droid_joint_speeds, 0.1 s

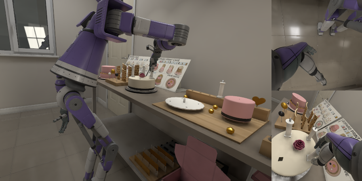R joints 103 39 -90 110 74 -52 15, 470 -10 971, -3 -1 -100, 51 86 -2, 38, tips 15 20 124, 24 73 125, 6 73 125, -10 40 64. L joints -20 18 -2 50 65 -43 -15, -192 225 534, -69 -60 -40, -40 -14 90, 96, tips 15 12 123, 21 -106 124, 4 -106 125, -13 -107 122. Torso joints 461. Base. Camera -303 -889 1079, 56 79 -24, 82 -57 6

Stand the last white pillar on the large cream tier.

[0.03, 0.00, 0.02, 0.01, 0.04, -0.03, 0.00, 0.60, 0.000, 0.000, 0.000, 0.000, 0.000, 0.000, 0.000, 0.000, 0.000, 0.000, 0.000, 0.000, 0.00, 0.00, 0.00, -0.01, 0.00, 0.00, 0.00, 0.00, 0.000, 0.000, 0.000, 0.000, 0.000, 0.000, 0.000, 0.000, 0.000, 0.000, 0.000, 0.000, 0.000, 0.000, 0.000, 0.00]
